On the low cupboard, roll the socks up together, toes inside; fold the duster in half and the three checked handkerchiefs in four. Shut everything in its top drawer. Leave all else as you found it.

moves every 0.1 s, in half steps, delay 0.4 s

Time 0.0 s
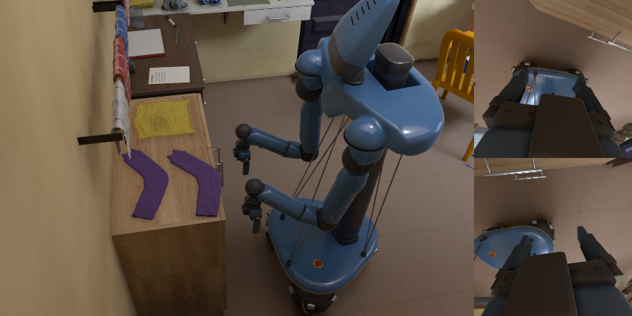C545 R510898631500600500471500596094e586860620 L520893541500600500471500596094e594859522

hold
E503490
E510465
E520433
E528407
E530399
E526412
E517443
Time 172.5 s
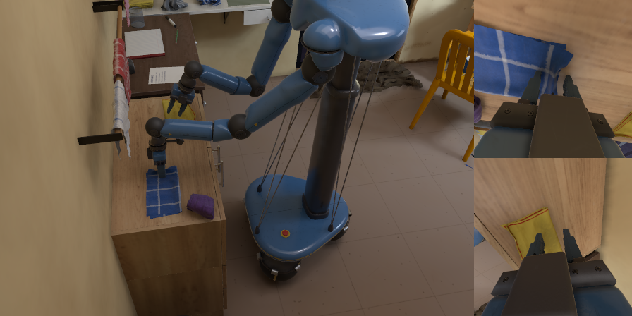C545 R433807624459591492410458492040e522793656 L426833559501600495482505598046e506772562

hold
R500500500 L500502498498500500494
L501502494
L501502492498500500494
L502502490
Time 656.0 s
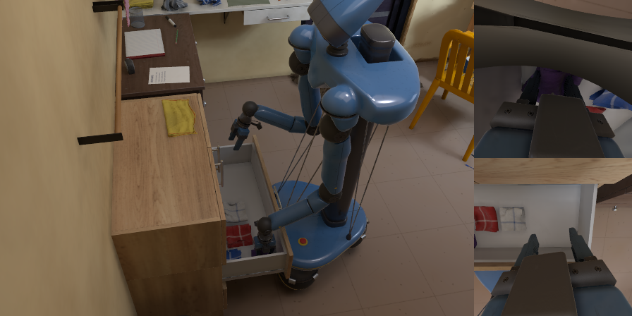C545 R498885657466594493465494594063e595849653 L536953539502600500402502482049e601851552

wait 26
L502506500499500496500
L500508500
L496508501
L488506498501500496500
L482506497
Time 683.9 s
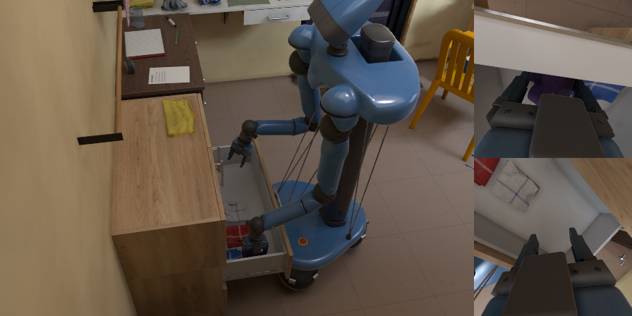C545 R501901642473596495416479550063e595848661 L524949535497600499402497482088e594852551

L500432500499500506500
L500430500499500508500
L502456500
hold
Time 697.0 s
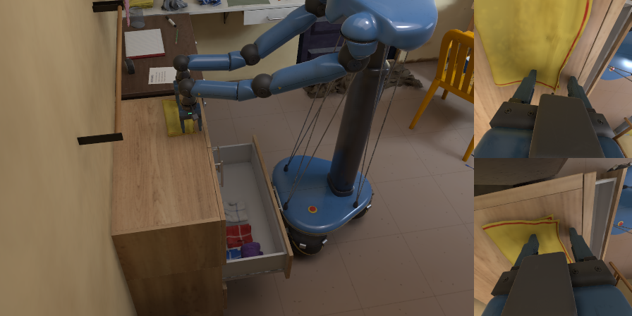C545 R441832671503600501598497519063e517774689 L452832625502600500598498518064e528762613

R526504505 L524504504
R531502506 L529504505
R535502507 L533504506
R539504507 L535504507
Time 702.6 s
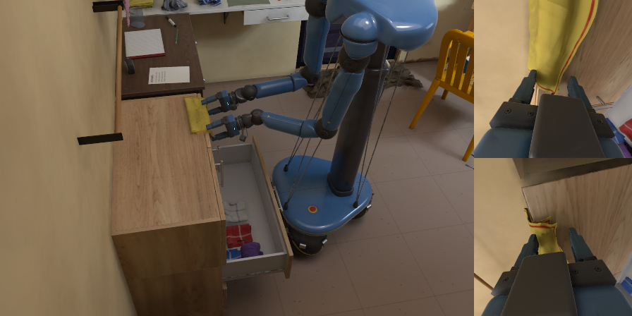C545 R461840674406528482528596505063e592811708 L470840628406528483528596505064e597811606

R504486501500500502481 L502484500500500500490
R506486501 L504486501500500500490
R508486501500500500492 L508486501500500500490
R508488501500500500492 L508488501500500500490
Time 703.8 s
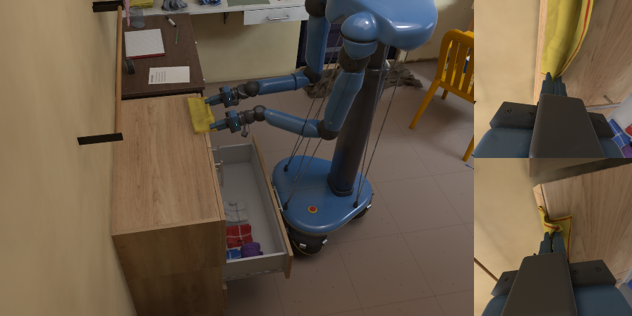C545 R464833675405524482524597504007e596811709 L472832628405525483524597504006e600811605

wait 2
R500500500503500496521
R500502500503502492535
R498506498502502490500
R498510498502500490540
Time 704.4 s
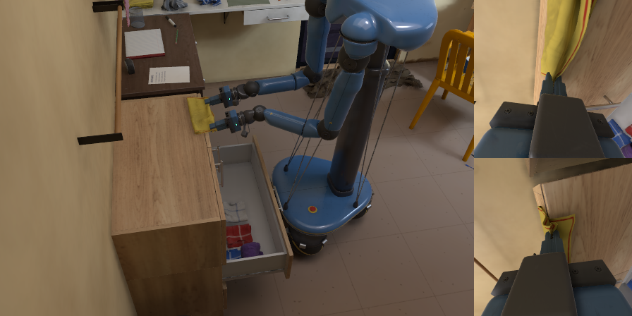C545 R464833675405524482524597504003e596811709 L472832628405525483524597504006e600811605

R496512499502498490540
R496512499502500490540
R496512499502500490530
R496512499501500492500
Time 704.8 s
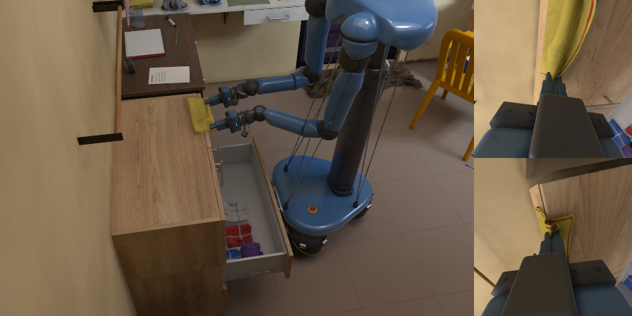C545 R463834675406530483529596506012e595811709 L472832628405525483524597504006e600811605

R498514502501500494500
R502518500501500494500 L500500500500500500518
R502516500 L500502500500498498500
R500510500 L500502500501498494532
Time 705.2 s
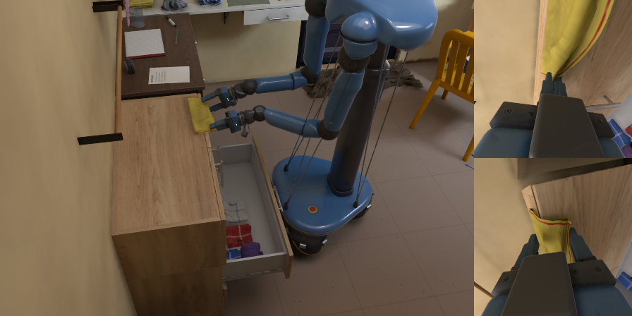C545 R463836674408536483535593507063e593811708 L472832628405525483524597504006e600811605

R500506500 L500506500502500490500
L498510500502500490532
L496512499501500492500
L494512499501500492515
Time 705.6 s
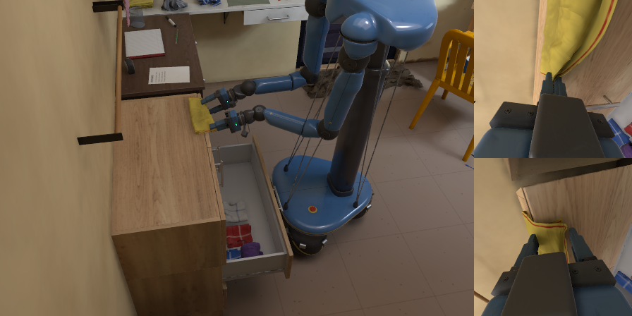C545 R462840675410539484539592508064e592811708 L472833628405526482525597505013e600811605

L494512499502500490500
L494512499502500490500
L498514500501500492500
L502518498
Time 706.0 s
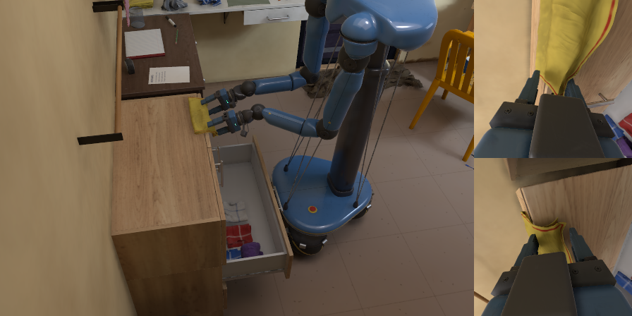C545 R462840675410539484539592508064e592811708 L471835628407532483532595506058e599811605

L502516498500500498500
L502512500
hold
R500500500500500498500 L500500500500500498500
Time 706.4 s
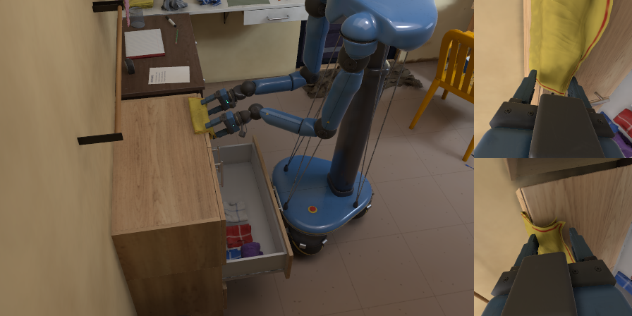C545 R462840675410539484539592508064e592811708 L471838628409538483538592507064e597811606

R498500500501500492500 L496500499501500492500
R494498499503500484500 L494498499503500484500
R490498498504500478500 L492498499504500478500
R488496498504500476500 L488496498504500478500
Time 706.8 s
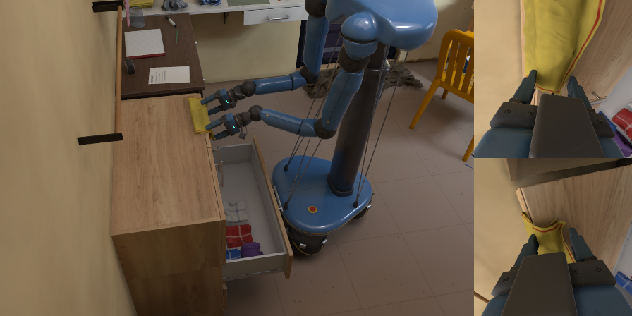C545 R462840675410539484539592508064e592811708 L471840628409539483538592507064e597811606

R490496498504500478500 L488496498504500478500
R490496498504500478500 L490496500504500478500
R490498498504500478500 L492498499504500476500
R486500499504500478500 L492498499504500478500
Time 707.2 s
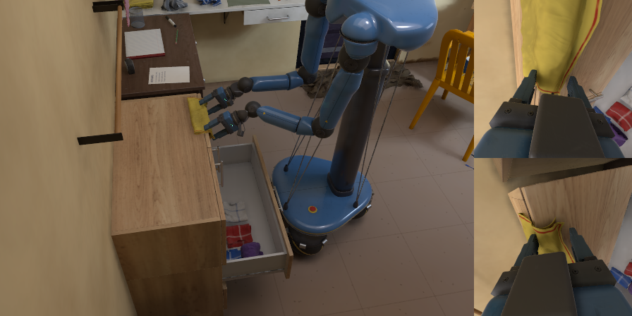C545 R461840674415551485550586510064e588812707 L470840628415550484549587509064e594810607

R492500501503500486500 L494500499503500486500
hold
hold
hold
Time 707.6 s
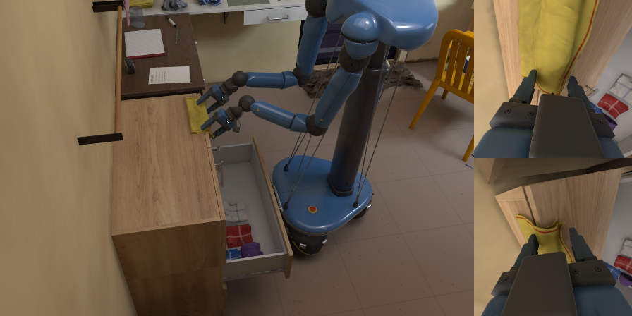C545 R459839674424564486563577512064e581811705 L468839627424564486563577512064e588809609

hold
hold
hold
hold
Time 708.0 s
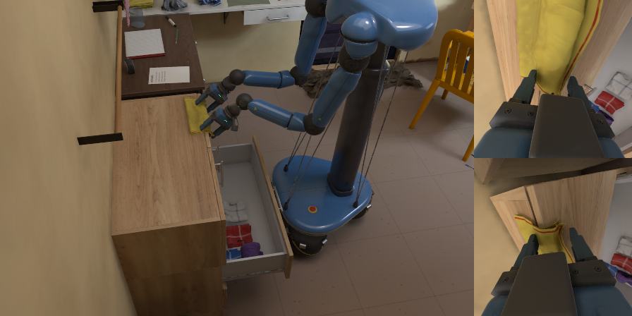C545 R459839674427567486565575512064e578811704 L467839627427567486566574512064e585808609

hold
R500504500500502498507 L500504500502500500508
R502506500500502498514 L500504500502500498515
R504508501501500496500 L502506500501500496500
R504508501501500492521 L502504500501500494514
R504504501499500492500 L504502501501500494500
R504502501499500492508 L504502501501500494508
R504502501501500494500 L506504501501500492500
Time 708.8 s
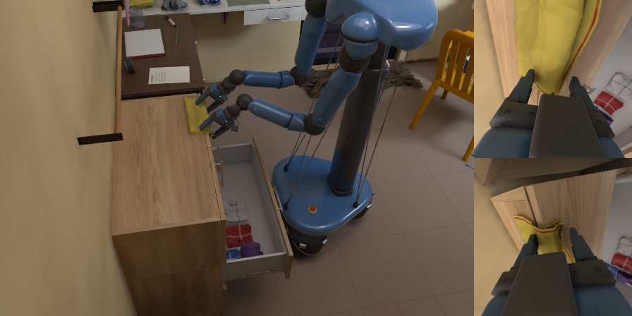C545 R459839674427567487566574512067e578811704 L468839627427567487566574513079e585808609

R506502501503500494500 L506502501501500492500
R504502501501500494500 L504502501501500494500
R504502501501500492500 L504502501501500494500
R504502501501500492500 L504502499501500492500
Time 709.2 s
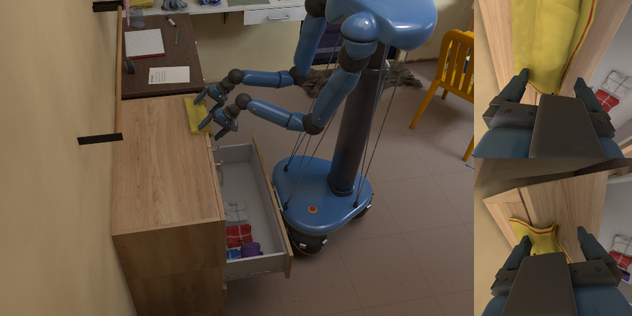C545 R460840674431571487570570512094e576811703 L468840628430570487569571513094e584808609

R502502500501500492500 L502500500501500492500
R498500500503500484500 L498498500503500484500
R494498499504500476500 L494496499504500478500
R490498498505500472500 L490496498505500474500
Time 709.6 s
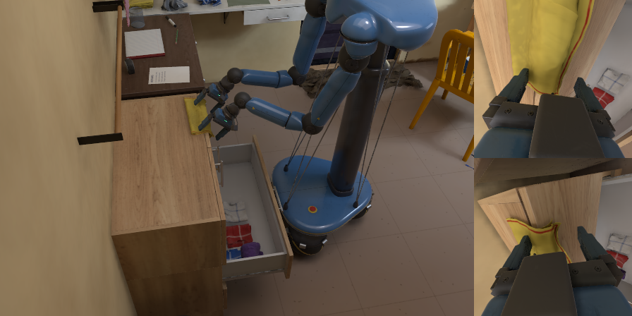C545 R461840674434575488573567513094e575810703 L469841628434574488573567514094e583807610

R490496498505500472500 L488494498505500472500
R492496499505500472500 L490494498505500472500
R492496499505500472500 L490494498505500474500
R490496498505500472500 L490494498505500474500
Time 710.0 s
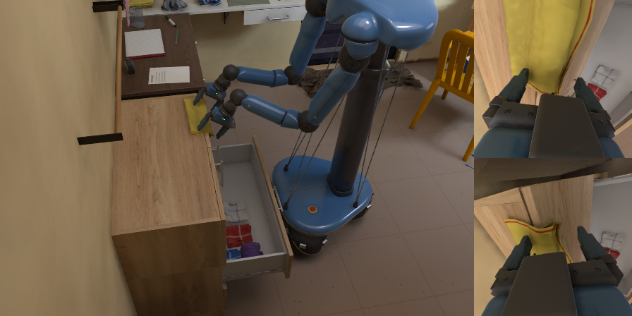C545 R460839674444582490581557515094e569809701 L469839628443582490580557515094e578806610

R490496498505500472500 L490494498505500472500
R490494498505500472500 L488494498505500472500
R488494498505500472500 L488492498505500474500
R488496498505500472500 L488494498505500474500
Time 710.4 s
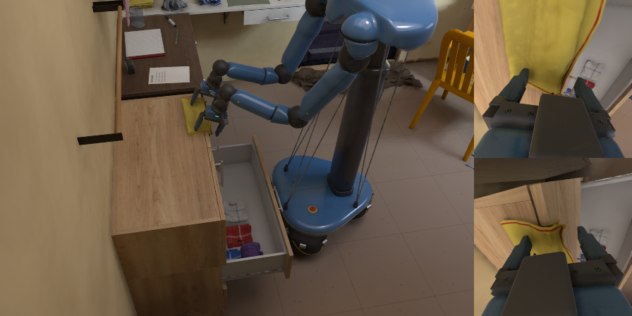C545 R458837674460592493590540516094e557805698 L467837627460591493590540517094e567801612

R488496498505500474500 L488494498505500474500
R486496499504500476500 L487494495504500478500
R484496499504500478500 L484494497504500480500
R484498497504500480500 L482496497503500482500
